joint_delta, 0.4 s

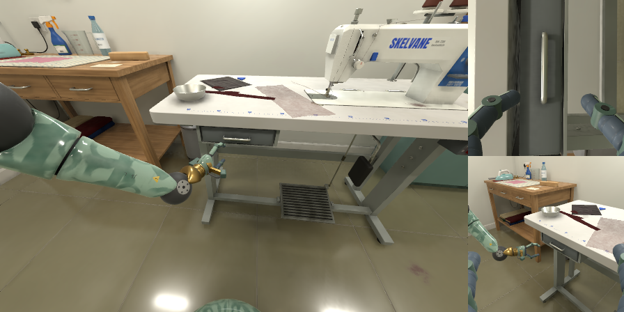R joints 31 34 -6 108 121 -81 35, 367 -95 356, -7 99 -7, 100 8 4, 83, tips 0 -50 96, 0 49 97. L joints -24 43 -20 87 -96 -51 146, 285 371 33, 93 34 -11, -10 -4 -99, 40, tips 0 29 97, 0 -22 97. Torso joints 320. Camera 88 68 308, 48 61 -62, 78 -62 0

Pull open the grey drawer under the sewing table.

L586506489421498549536488t500492500i500505500
